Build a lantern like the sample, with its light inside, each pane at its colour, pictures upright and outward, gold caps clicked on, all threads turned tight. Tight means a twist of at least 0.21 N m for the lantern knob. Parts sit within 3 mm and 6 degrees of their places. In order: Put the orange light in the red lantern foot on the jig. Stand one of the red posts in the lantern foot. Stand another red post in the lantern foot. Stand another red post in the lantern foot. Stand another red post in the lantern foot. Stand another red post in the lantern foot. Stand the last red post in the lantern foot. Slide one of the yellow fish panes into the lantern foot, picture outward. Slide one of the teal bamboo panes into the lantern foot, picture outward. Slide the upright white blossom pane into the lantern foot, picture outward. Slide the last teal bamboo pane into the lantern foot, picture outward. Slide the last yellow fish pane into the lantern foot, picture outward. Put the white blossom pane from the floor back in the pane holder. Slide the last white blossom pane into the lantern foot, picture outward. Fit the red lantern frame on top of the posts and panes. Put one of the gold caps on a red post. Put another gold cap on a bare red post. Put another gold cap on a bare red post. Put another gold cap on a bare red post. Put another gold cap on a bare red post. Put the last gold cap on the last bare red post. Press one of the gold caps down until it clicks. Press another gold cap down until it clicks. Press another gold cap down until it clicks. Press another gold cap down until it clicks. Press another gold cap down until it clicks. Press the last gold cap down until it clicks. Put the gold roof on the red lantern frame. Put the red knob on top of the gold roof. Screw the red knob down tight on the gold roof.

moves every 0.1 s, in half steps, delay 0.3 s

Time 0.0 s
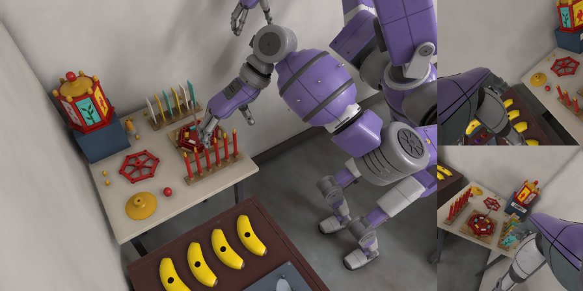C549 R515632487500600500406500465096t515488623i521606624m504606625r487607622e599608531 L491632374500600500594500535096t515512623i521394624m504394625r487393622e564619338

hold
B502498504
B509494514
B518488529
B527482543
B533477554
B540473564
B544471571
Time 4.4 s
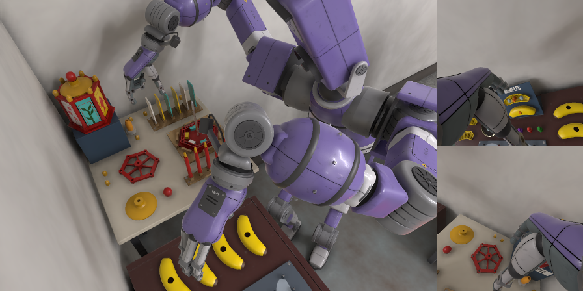C549 R431647426504599490407500463047t515503626i515586625m506544575r490540566e497607500 L481632308500600500562500579096t515512623i521394624m504394625r487393622e562619315

R450568546488574504500t500511500
R449570544487574505500t500498500
R451570545489572506500t500509499i501486498m500500498r500500499
R452568543490572509500t500501500i500499500m500500499r500500501
R452568543492574510500t500505500
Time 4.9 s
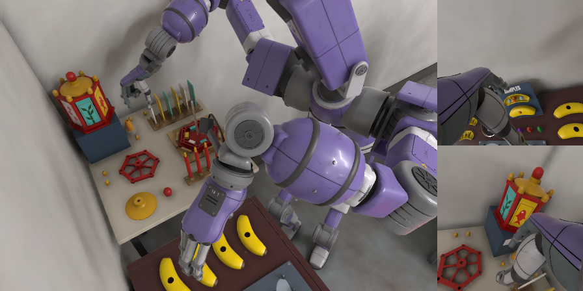C549 R418664438494597478404500528031t515514625i515576626m506544575r490540566e495604497 L481632308500600500562500579096t515512623i521394624m504394625r487393622e562619315

R453568541492572510500t500501500m500500501r500500501
R453568539493570512500
R460558533495560511500
R468544526498548510500
R483526515500528506500
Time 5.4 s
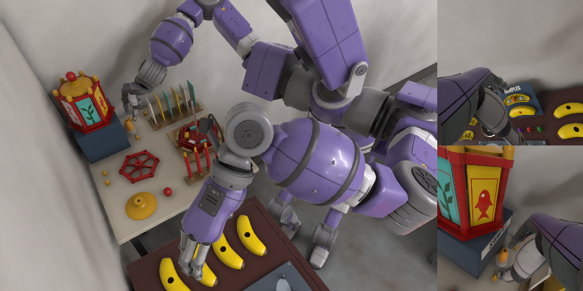C549 R404683450472594480443501582026t515518625i515574626m506544574r490540567e479610491 L481632308500600500562500579096t515512623i521394624m504394625r487393622e562619315

hold
R500500500500502500500
hold
hold
R501512498t500503500i500497500
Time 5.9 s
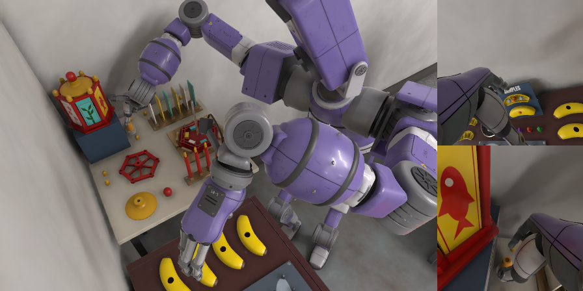C549 R397692456460591490475500597025t515519624i515574626m506544574r490540567e469621487 L481632308500600500562500579096t515512623i521394624m504394625r487393622e562619315

R501526498t500506500i500495500
R500532500i500495500
R498530499t500505500i500494500
R500524500t500504500i500494500
R500518500t500504500i500494500
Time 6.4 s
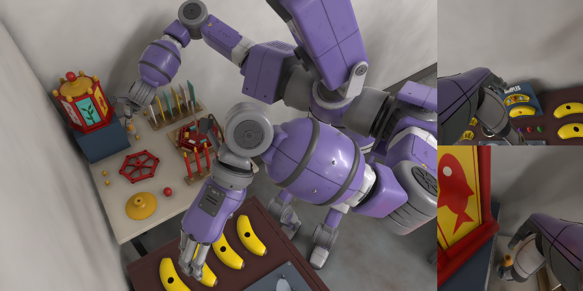C549 R397695456461591490475500597022t515521624i515572626m506544574r490540567e468622487 L481632308500600500562500579096t515512623i521394624m504394625r487393622e562619315

R500510500t500504500i500494500
Rt500504500i500494500
Rt500501499i500497499
Rt500505499i501494498m500500499r500500498
R500498500t500510497i501490496m500500497r500500497
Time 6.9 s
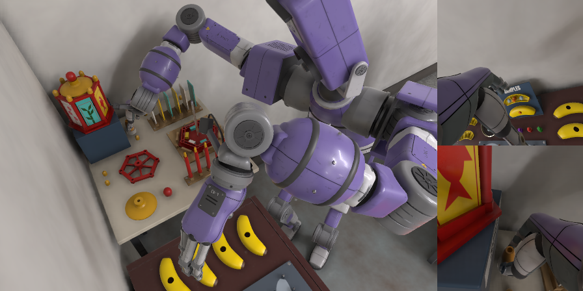C549 R397701456461591490475500597011t516528625i516564626m506544574r490540567e466625486 L481632308500600500562500579096t515512623i521394624m504394625r487393622e562619315

R500488500t500512497i501490497r500500497
R500472500t501512497i501490497m500500497r500500497
R500442500m500500497r500500497
R500414500m500500497r500500497
R500390500m500500497r500500497
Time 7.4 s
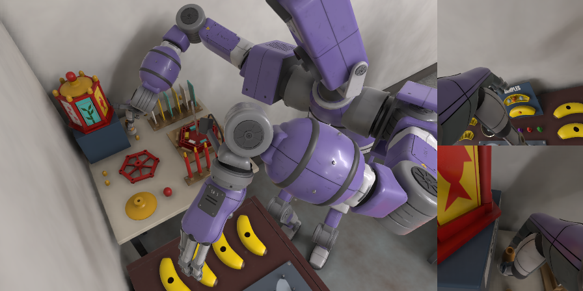C549 R397700456461591490475500597009t515528624i515562625m506544572r490540564e467625487 L481632308500600500562500579096t515512623i521394624m504394625r487393622e562619315

R504378502e530464512
R513376505m500500497r500501497
R521380511500496500500
R535398519500476500500
R546420526500454500500m500500497r500501498
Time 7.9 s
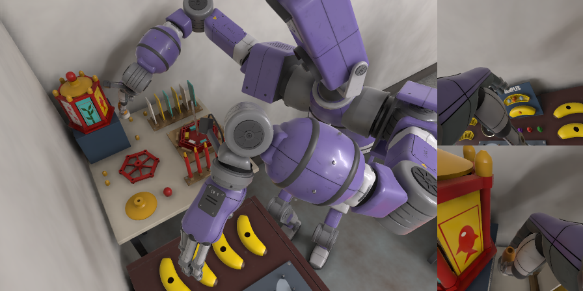C549 R397676456461591490475500597009t515529624i515562625m506544568r490540559e473616489 L481632308500600500562500579096t515512623i521394624m504394625r487393622e562619315

R560446534501436498500
R567466537501424498500
R570484536500418500500
R570494534500418500500e609580561
R574498526500420500500e573620552
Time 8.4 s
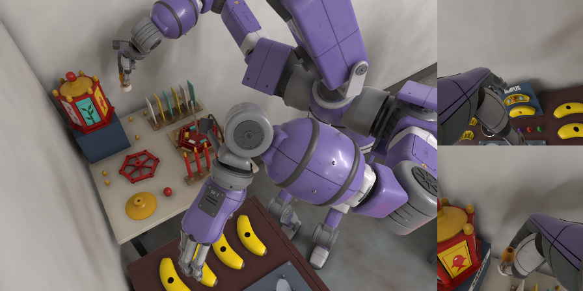C549 R408652461465591479448500585009t515529624i515562625m506544564r490542556e494607500 L481632308500600500562500579096t515512623i521394624m504394625r487393622e562619315

R574500514500418500500e532652542
R575502497501418498500e491654522
R573500481503416499500e462634504
R567498465503418499500e451584493
R565498453503416499500e454544491
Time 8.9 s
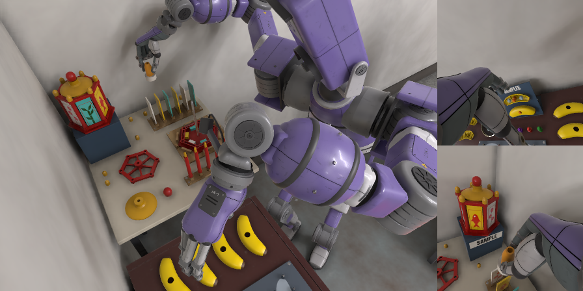C549 R428650467489591460404499527009t515529624i515562625m506544563r490542556e519633515 L481632308500600500562500579096t515512623i521394624m504394625r487393622e562619315

R558500444503418499500e452518491
R554502438503418499500e446506488
R551502435501418498500e443492487
R549506436501424498500
R545518443501448498500
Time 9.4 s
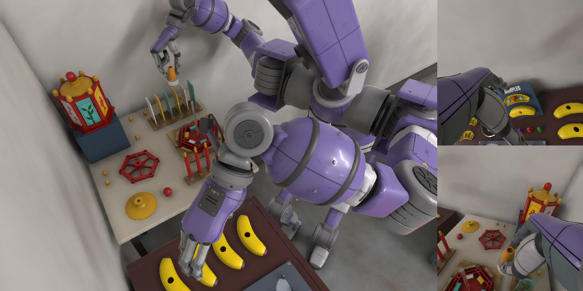C549 R447650457518592464412499453009t515529624i515562625m506544563r490542556e509655514 L481633308500600500562500579096t515512623i521394624m504394625r487393622e562619315

R536526456501478498500
R523520475501494498500
hold
hold
hold
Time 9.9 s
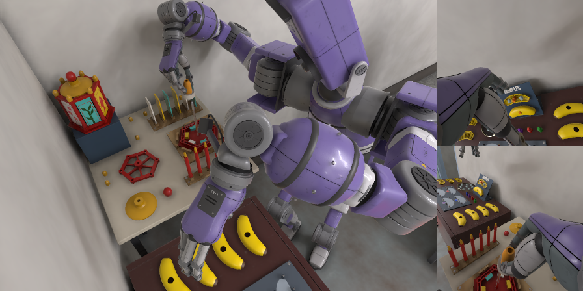C549 R460654442534592479449499414009t515529624i515562625m506544563r490542556e500655512 L481633308500600500562500579096t515512623i521394624m504394625r487393622e562619315

hold
R499502497
R495508496503500499500
R497518497
R498526499
R500540500
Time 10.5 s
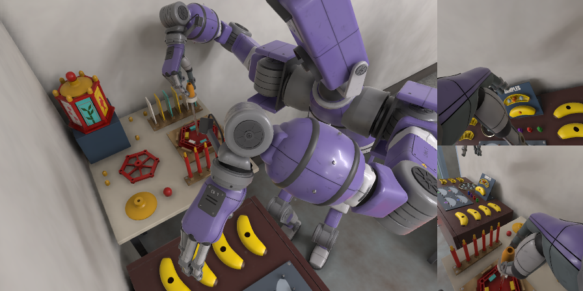C549 R461655441534592479449500414009t515529624i515562625m506544563r490542556e500655512 L481632308500600500562500579096t515512623i521394624m504394625r487393622e562619315

R500554500e523524503
R500568500t503511497m500501499r500501500e527530503
R500578500
R499582502
R500578500
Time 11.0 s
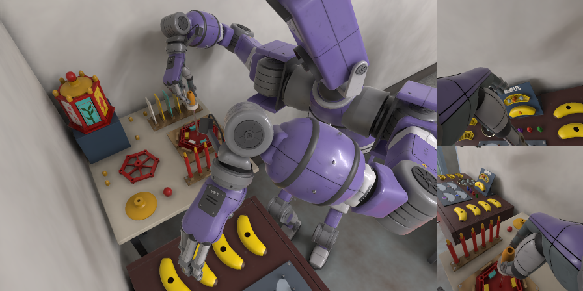C549 R461664441535592480449501414009t515529624i515562625m506544563r490542556e503658512 L481632308500600500562500579096t515512623i521394624m504394625r487393622e562618315

R502578501e528522501
R500570500e522526498
R500562500e518518499
R500550500e513512499
R500534500t500511497e509510499
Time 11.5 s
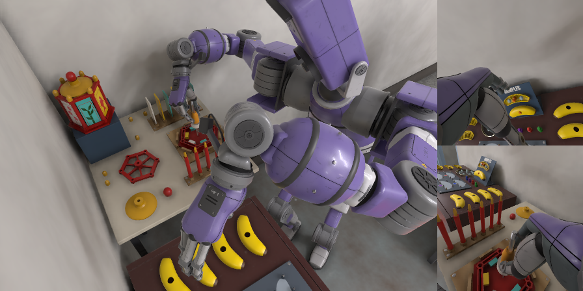C549 R461685441535591480449501414010t516529624i515562625m506545562r490543556e511663513 L481632308500600500562500579096t515512623i521394624m504394625r487393622e562619315

R500520500
R500510500
hold
hold
R500500500500498500500t500508498i501492498
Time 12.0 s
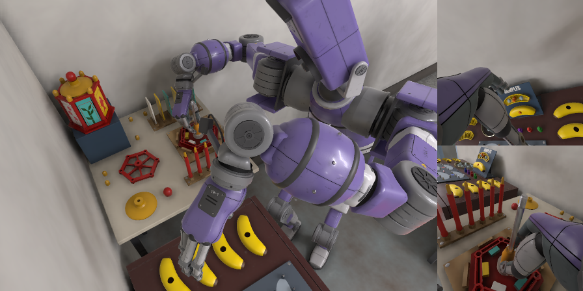C549 R461697441535592480449501414010t516529624i515562625m506545562r490543556e514667513 L481632308500600500562500579096t515512623i521394624m504394625r487393622e562619315

Rt500503499i500497499
Rt500499500i500501500
Rt500499500i500501500
R497496501t501498500i500502500
R497492503500502500500t501498500i500502500
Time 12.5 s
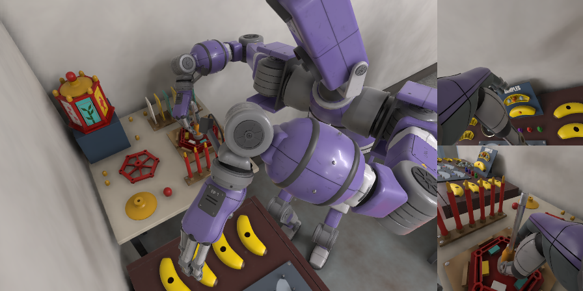C549 R461697441535592480450501413010t515529624i515562625m506545562r490543556e514667513 L481632308500600500562500579096t515512623i521394624m504394625r487393622e562619315

R494484504t500495500i500507500m500500502r500499502
R493478506r500499505
R491474505m500498507r500499505
R490472504i500502500m500498508r500499505
R492470503m500499508r500499505e487496499
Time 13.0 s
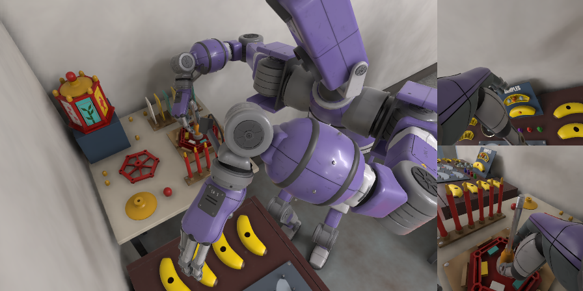C549 R460696441535592480449501414016t516525624i515566626m506545563r490543556e514666513 L481632308500600500562500579096t515512623i521394624m504394625r487393622e562619315

R497474503m500500505r500499504e492500499
R500484500r500499503
hold
hold
hold
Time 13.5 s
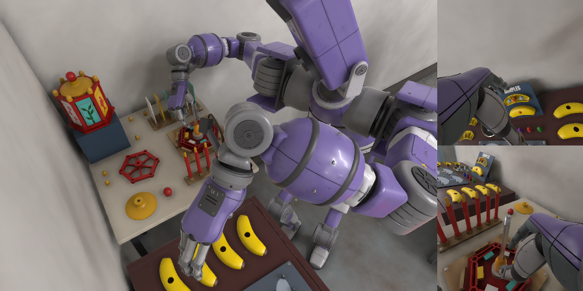C549 R458688443535592480449501414020t515522624i515572626m506543573r490541564e511665513 L481632308500600500562500579096t515512623i521394624m504394625r487393622e562619315

hold
R500502500 L500502500
Re502494501 Le503498499
Re504490502 Le503494497
Re504488502 Le503492497
Re504486502 Le503492497
Re504484502 Le506490496
